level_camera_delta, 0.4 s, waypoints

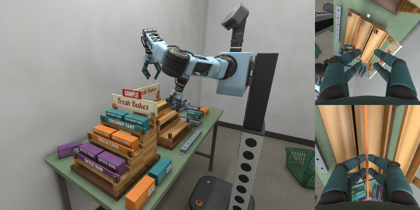R 103 355 1047, -27 94 20, -79 -34 52, 0, tips 19 -9 130, 19 7 129, -19 8 129, -19 -9 129. L -30 124 939, 5 97 24, -98 0 19, 28, tips 19 22 131, 19 -22 131, -19 -22 131, -19 22 131. Base. Camera 532, 0 31 95, 100 0 0

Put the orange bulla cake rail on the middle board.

R497505498500500501499t500512495i500480489m500481490r500520489 L500500501500500500499t500500500i500500500m500501500r500500500 B500500500
